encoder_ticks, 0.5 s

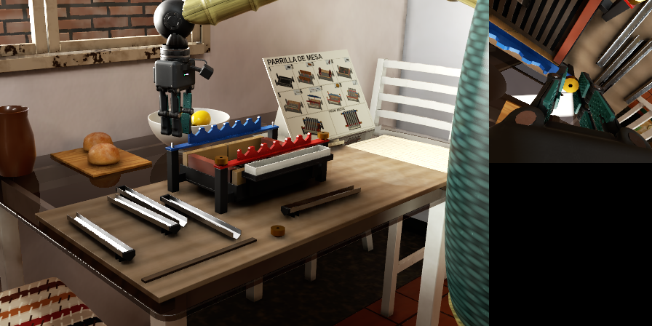R joints 111 25 54 79 -64 -69 -149, 885 -134 192, 0 1 -100, -20 98 1, 23. Torso joints 625. Base. Camera -75 756 515, 62 -73 -30, -76 -65 2
3314,2337,2659,2945,1319,1263,350,23,625,0,0,2048

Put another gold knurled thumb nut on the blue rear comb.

3294,2330,2670,2926,1305,1265,259,0,626,0,0,2048
